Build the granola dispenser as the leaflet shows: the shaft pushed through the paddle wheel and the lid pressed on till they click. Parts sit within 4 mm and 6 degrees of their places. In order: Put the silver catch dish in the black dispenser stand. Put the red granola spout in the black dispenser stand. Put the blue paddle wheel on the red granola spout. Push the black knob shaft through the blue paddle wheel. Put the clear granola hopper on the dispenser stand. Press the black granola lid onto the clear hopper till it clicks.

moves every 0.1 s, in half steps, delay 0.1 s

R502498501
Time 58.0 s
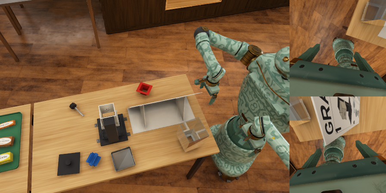C557 R596777434501600500468500595110e587722507 L628764354501600500468500595110e669718295

R498478516497504507500
R494448540496508518500 L502498501
R492428557493512525500
R488422560492512527500
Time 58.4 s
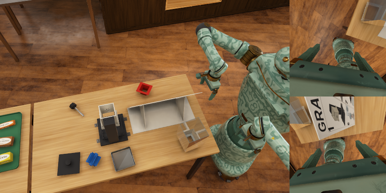C557 R594767442489599497473500596110e593718516 L628764354501600500468500595110e669718295

R484422560494512528500
R480422559497514526500
R478422560497514526500
R473424560496512528500
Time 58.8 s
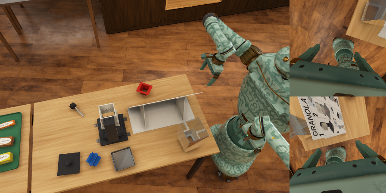C557 R590752453471596494481500598110e601713526 L628764354501600500468500595110e669718295

R467424560496512528500
R463424559498514527500
R466432551499512525500
R469446542499510521500
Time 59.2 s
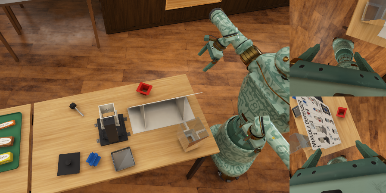C557 R582734467450586495491500600110e614712538 L628764354501600500468500595110e669718295

R478460530499508515500
R486474520501506509500
R494486511500502504500
hold
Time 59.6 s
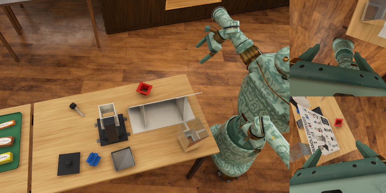C557 R579728472443582497495500600110e616712540 L628764354501600500468500595110e669718295

R500498500
hold
hold
B501502498
B502508494
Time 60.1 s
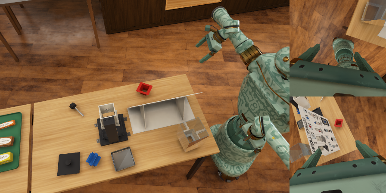C557 R579728472443582497495500600110e616712540 L628764354501600500468500595110e668718294

B504515488
B507522482
B509529476
B511536470
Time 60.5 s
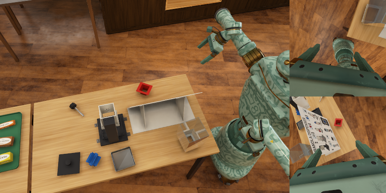C557 R581728469443582499499500600110e620712536 L625764349500600500472500596110e664718289

B513542465
B515548461
B517553457
B519557453
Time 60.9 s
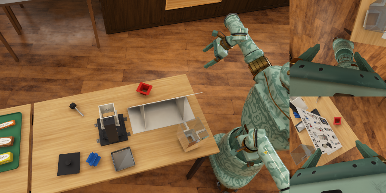C557 R586728462443582506510500599110e632712525 L617764338500600500483500599110e650718275

B520561450
B521564448
B521566446
B522567445
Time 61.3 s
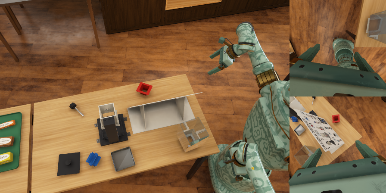C557 R592728450445582514526500597110e647712506 L603764322501600500499500600110e627718256

B522567445
B522566445
B522564447
B520562449
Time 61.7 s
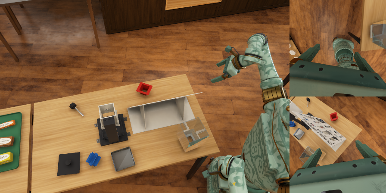C557 R596728436448582524542500591110e660712482 L585764309501600500516500599110e598718239

B519559451
B518555454
B516551459
B514546463
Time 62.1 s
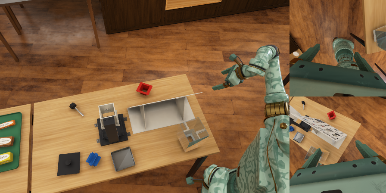C557 R597728423453582532556500583110e669712455 L567764299501600500531500595110e564718228

B512540467
B510533473
B508526479
B506519485
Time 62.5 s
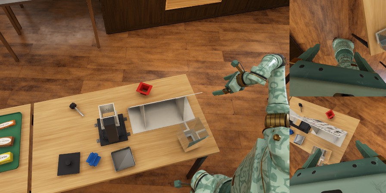C557 R598728416456582536563500578110e671712442 L556764295501600500539500592110e547718224

B504512490
hold
hold
hold
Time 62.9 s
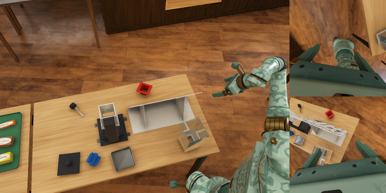C557 R598728415456582536564500577110e671712439 L554764295501600500541500591110e544718224

hold
hold
hold
hold
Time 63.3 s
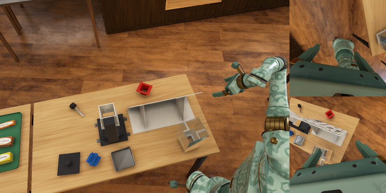C557 R598728415456582536564500577110e671712439 L554764295501600500541500591110e544718224

L470520523507512506460
L438542545513524512460
L428552551515528515460
L428550551517528515500
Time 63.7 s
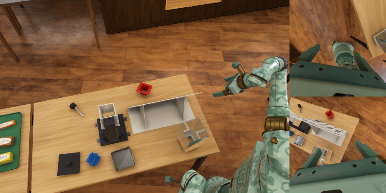C557 R597728415456582536564500577110e671712439 L544772303494600507554497584110e541726227

L429550553518526517500
L429550553518526517500
L429550553518528517460
L429550553518528517466
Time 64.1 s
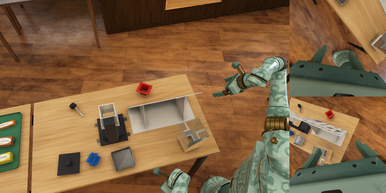C557 R598728415456582536564500577110e671712439 L528783314487597522570494571053e538740231

L431548552518528517500
L431548552518528517500
L429548553518528517500
L429548553518528517500
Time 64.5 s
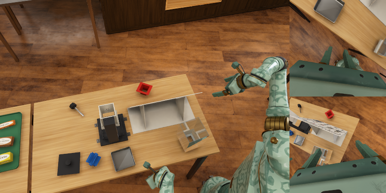C557 R598728415456582536564500577110e671712439 L515792325484592535583494556036e538749235

L431548552518528517500
L434548551518526517500
L446540542514522514500
L459528532511516511500
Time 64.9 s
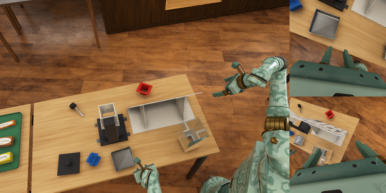C557 R598728415456582536564500577110e671712439 L499803337483585550593498535036e539762244

L473516520507510508500
L485510511507506506500
L493504505
hold
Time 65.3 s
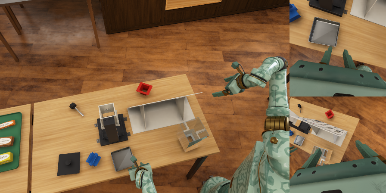C557 R598728415456582536564500577110e671712439 L495806340483582555595500530036e539764247

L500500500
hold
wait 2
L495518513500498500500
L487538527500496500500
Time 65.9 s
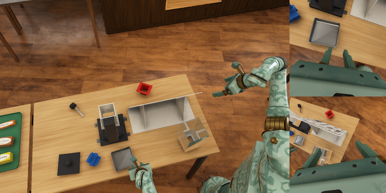C557 R598728415456582536564500577110e671712439 L494807341482582555595500531036e540765248

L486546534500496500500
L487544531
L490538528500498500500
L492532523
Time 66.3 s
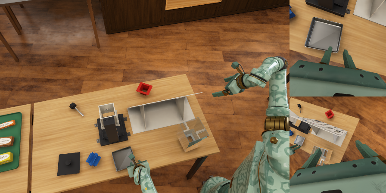C557 R598728415456582536564500577110e671712439 L491816348482582554595500533036e541769258

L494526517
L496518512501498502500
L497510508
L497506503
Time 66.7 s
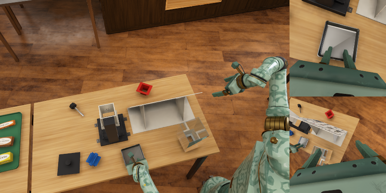C557 R598728415456582536564500577110e671712439 L490821351481582554594500533036e542771262

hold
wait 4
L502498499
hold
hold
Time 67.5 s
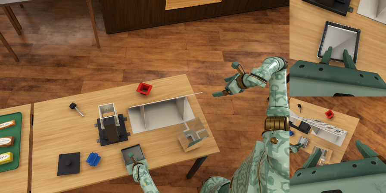C557 R598728415456582536564500577110e671712439 L490822352480582554594500534036e542771263

L508472484
L520446470
L544440471
L567446484500502500500
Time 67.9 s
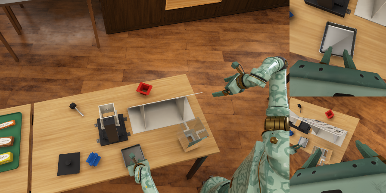C557 R597728415456582536564500577110e671712439 L493815348480582554594500534036e541769257

L567458494
L554470500499502498500
L537482500
L522490500
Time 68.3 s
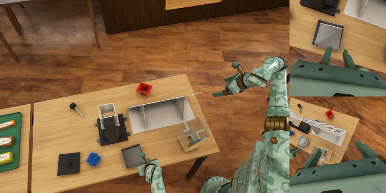C557 R598728415456582536564500577110e671712439 L506807346481582554594500533036e540767248

L511494500
L504496500
L502498499500502500500
hold
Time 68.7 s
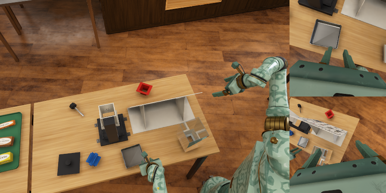C557 R598728415456582536564500577110e671712439 L508806346481582554595500532036e540767247

hold
hold
L499520513500498500500
L494540526
L493548531500498500500
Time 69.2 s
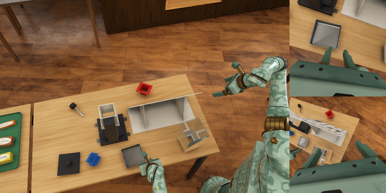C557 R598728415456582536564500577110e671712439 L507809348481582554595500533036e541769251

L494544528500496500500
L493538525
L493534520
L496526517
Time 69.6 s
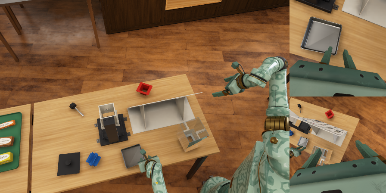C557 R598728415456582536564500577110e671712439 L506817354481582554594500534036e542772256

L496518512
L496510506
L500506504
hold
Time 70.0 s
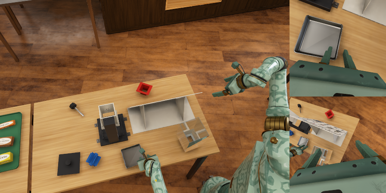C557 R598728415456582536564500577110e671712439 L505822356480582554594500534036e543774260

hold
hold
L500498500500500500464
hold
hold
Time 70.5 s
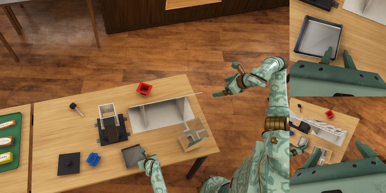C557 R598728415456582536564500577110e671712439 L505822357480582554594500534012e543774260

hold
L501482497
L503452497
L507424495
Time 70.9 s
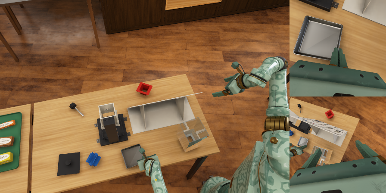C557 R597728415456582536564500577110e671712439 L505820357481582554594500535002e542772259

L513408490
L517402482
L522400480
L524400479
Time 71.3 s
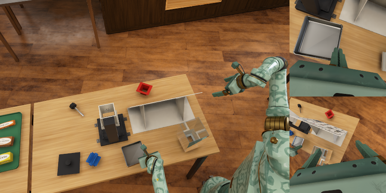C557 R598728415456582536564500577110e671712439 L508800354480582554594500535002e538763255

L524400479
L524398479
L524398479
L524400479
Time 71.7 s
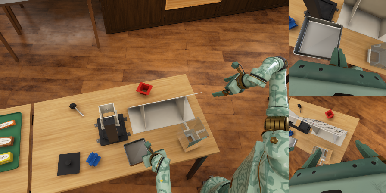C557 R598728415456582536564500577110e671712439 L512781350480582554594500535002e536755251

L522400480
L524398479
L524398479
L524398479501500502500
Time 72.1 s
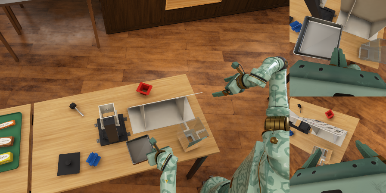C557 R598728415456582536564500577110e671712439 L517760345480582554594500535002e535742249

L524398479
L524400479
L524400479
L522408480
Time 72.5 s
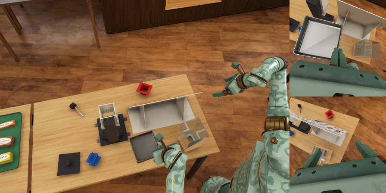C557 R598728415456582536564500577110e671712439 L522738341480582554594500535002e535727247

L517424484
L513444490
L509464494
L505480496
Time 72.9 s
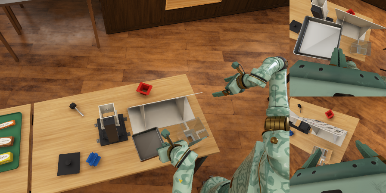C557 R598728415456582536564500577110e671712439 L526721337480582554594500535002e538715247

hold
hold
hold
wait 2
B499498502
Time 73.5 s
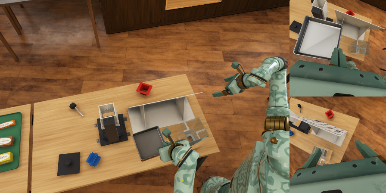C557 R598728415456582536564500577110e671712439 L526720337480582554594500535002e538715247

B498493505
B497488508
B495483512
B494478516
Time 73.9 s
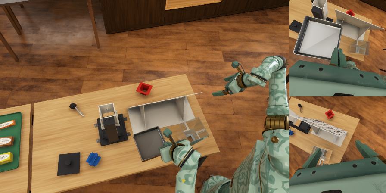C557 R598728417456582536563500578110e671712444 L528720337479582553593500536002e543715248

B493473519
B492469522
B490465525
B489462527
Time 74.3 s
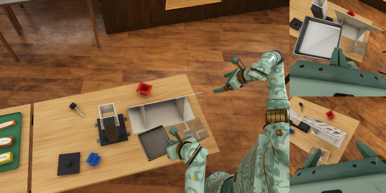C557 R599728423453582533558500582110e671712455 L534720339476582552591500542002e555715251

B489459529
B489455531
B488453533
B487452534
